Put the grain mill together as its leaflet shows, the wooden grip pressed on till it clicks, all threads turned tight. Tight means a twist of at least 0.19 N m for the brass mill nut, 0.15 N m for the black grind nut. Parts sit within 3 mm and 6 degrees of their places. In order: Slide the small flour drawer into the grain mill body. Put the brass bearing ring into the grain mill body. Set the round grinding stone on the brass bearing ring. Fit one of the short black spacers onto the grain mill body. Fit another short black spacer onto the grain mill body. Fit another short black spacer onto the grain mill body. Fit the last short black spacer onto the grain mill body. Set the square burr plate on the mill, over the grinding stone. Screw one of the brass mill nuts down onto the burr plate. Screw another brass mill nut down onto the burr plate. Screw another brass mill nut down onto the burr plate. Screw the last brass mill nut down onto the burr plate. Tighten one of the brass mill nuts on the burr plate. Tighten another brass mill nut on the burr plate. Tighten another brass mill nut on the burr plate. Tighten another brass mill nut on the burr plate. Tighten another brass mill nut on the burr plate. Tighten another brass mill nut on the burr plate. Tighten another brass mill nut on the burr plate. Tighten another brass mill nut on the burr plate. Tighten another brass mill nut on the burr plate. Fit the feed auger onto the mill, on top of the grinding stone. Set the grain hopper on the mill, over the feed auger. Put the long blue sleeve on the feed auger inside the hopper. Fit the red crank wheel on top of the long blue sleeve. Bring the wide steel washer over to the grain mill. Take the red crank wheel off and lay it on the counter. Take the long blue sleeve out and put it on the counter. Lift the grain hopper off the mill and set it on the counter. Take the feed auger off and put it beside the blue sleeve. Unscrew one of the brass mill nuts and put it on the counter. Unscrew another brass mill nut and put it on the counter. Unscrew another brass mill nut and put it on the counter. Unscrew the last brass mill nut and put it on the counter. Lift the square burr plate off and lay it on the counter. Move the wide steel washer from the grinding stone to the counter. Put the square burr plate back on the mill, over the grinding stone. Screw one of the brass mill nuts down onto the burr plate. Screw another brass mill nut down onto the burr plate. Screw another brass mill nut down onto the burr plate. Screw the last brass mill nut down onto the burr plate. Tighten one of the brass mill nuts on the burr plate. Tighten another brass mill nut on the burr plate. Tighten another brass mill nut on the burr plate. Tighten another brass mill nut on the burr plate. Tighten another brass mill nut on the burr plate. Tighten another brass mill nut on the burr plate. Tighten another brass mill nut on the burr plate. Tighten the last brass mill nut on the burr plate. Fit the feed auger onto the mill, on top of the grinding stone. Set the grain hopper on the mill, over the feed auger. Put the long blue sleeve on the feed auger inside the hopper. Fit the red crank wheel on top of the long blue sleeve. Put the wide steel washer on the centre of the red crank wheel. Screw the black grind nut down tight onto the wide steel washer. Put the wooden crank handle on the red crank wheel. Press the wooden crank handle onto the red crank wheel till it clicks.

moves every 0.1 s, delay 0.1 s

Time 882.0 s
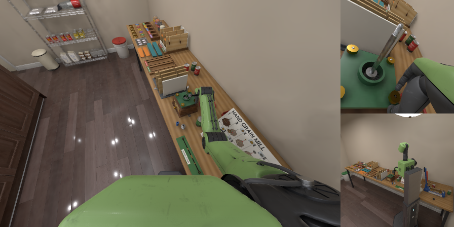C558 R550668385500600500509500600020t515522624i515571626m506543574r490540566e550620287 E500558

R500500500t500504501i500494500
hold
Rt500504500i500494500
Rt500506500i500494500
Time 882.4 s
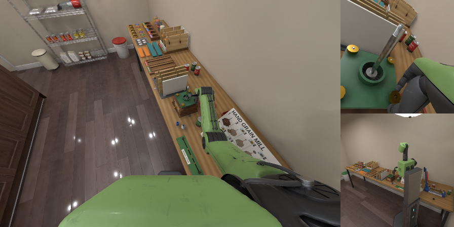C558 R550668385500600500509500600015t515525625i515567626m506543574r490540566e550620287 E500558

Ri500494500
Rt500505500i500499500
Rt500503499i501495499
Rt501507498i502490497m500500498r500500499
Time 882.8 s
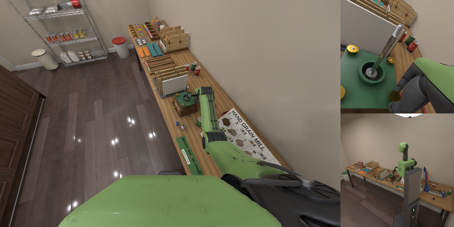C558 R550668385500600500509500600010t515529625i515564626m506543574r490540566e550620287 E500558

Rt501511497i502486496m500500497r500500497
Rt501511497m500500497
Rm500500497r500500497
Rm500500497r500500497
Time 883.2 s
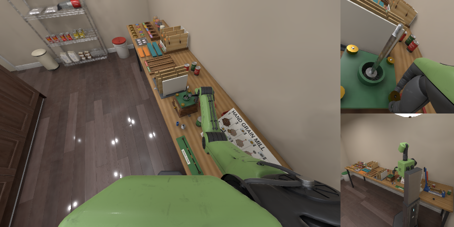C558 R550668385500600500509500600009t515529625i515563626m506544572r490540563e550620287 E500558

Rm500500497
Rm500500497r500500497
hold
Rm500500497r500501497
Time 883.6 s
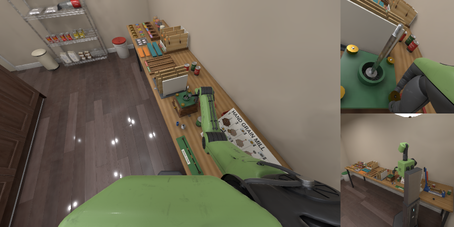C558 R550668385500600500509500600009t515530624i515563626m507544568r490540559e550620287 E500558

R500498500
R500497500m500500497r500501498
R500496500
R500496499
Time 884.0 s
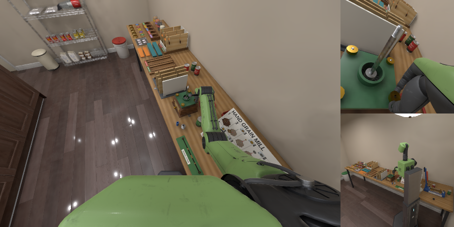C558 R550668385500600500509500600009t515529624i515563626m507544565r490541557e550619287 E500558

R500495499m500501498r500501499
R499495500
R499494500
R499494500
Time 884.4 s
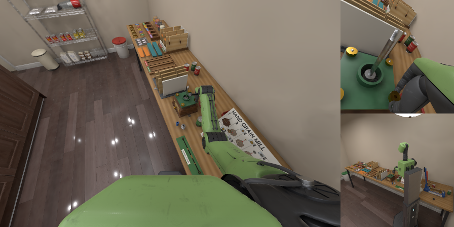C558 R550666385500600500509500600009t515529624i515563626m507545563r490542556e550620287 E500558

hold
hold
hold
R498489497500499500500
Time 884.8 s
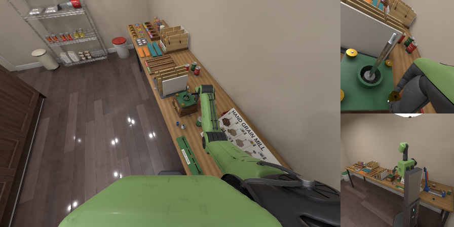C558 R550665385500600500509500600009t515529624i515563626m507545563r490542556e550619287 E500558

R494480492
R484488480500495500500
R474503467500492499500
R471512459499490500500
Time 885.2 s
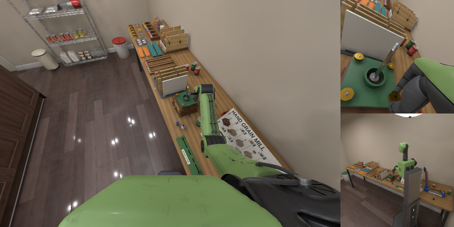C558 R545660379500600500504500600009t515529624i515563626m507545562r490542556e549622284 E500558

R472512457500491500500
R475510460500492500500
R480507465500493500500
R488503480
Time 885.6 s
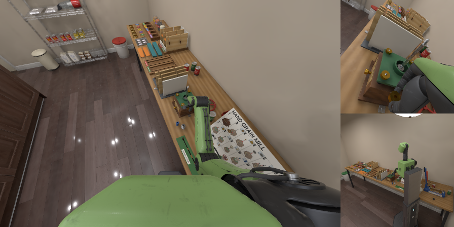C558 R534665360500600501490500600009t515529624i515563626m507545562r490542556e541631265 E500558

hold
hold
R499501501
B500500501
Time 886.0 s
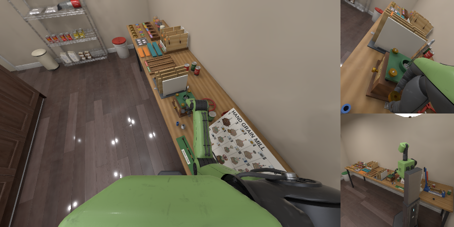C558 R533666358500600500489500599009t515529624i515563626m507545562r490542556e540632263 E500558

B500500511
B500500528
B500500546
R498500501 B500500556
